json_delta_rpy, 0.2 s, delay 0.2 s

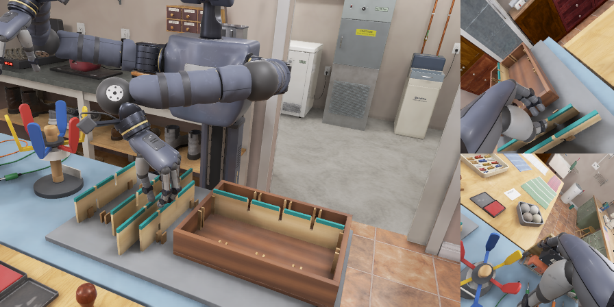R 550 -283 303, 0 0 -100, 100 0 0, 96, tips 15 -12 123, 21 106 124, 4 106 125, -13 107 122, -28 104 102. L 622 138 112, 0 0 -100, -7 -100 0, 13, tips 15 -33 124, 24 -61 125, 7 -61 125, -10 -41 66, -21 -39 59. Camera 1167 474 513, -86 -29 -42, -35 93 7

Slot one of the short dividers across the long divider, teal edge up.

{"left": {"position": {"x": -0.7, "y": 0.8, "z": -8.8}}}
